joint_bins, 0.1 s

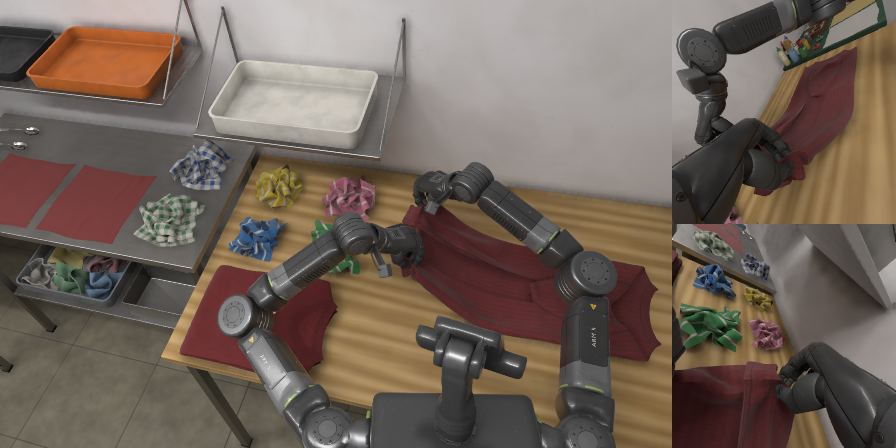R joints 113 14 -79 64 84 -62 11, 687 25 167, 9 8 -99, 75 65 12, 0, tips 15 42 123, 20 58 126, 4 56 126, -13 51 122, -27 53 110. L joints 101 41 -61 107 92 -73 5, 513 68 168, 6 -11 -99, -47 87 -13, 1, tips 16 -41 123, 21 -58 125, 4 -57 125, -13 -53 122, -28 -54 109. Torso joints 133. Base. Camera -262 84 1293, 62 11 -78, 6 -99 -10

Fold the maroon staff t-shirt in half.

132 128 129 127 127 128 131 0 128 128 128 128 128 128 128 128 128 128 128 128 128 128 128 132 128 132 127 130 127 131 0 128 128 128 128 128 128 128 128 128 128 128 128 128 128 128 128 128 128 128
